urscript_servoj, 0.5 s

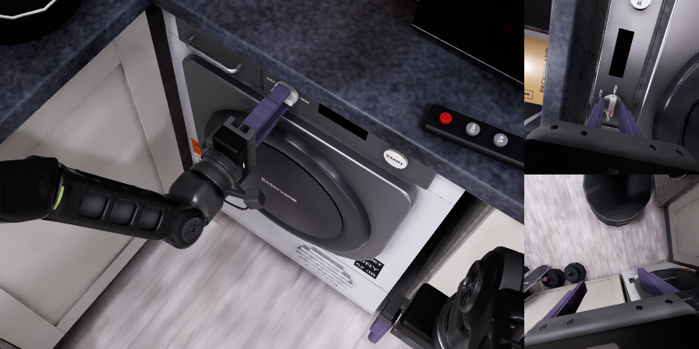R joints -13 30 -9 94 -18 59 15, 541 -182 925, 0 0 -100, 0 100 0, 110. L joints 21 81 15 75 -21 -63 65, 800 192 799, 100 0 0, 0 0 -100, 28. Torso joints 535. Camera 348 -93 1595, 37 26 -89, 59 -81 1
servoj([-0.2237, 0.5197, -0.1507, 1.6463, -0.3198, 1.0362, 0.2633]) # right
rq_move(0) # right
servoj([0.3747, 1.4099, 0.2587, 1.3133, -0.3670, -1.0910, 1.1303]) # left
rq_move(191) # left
set_torso([0.535])

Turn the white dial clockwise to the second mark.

servoj([0.3756, 1.4082, 0.2586, 1.3165, -0.3669, -1.0915, 1.1301]) # left
rq_move(255) # left
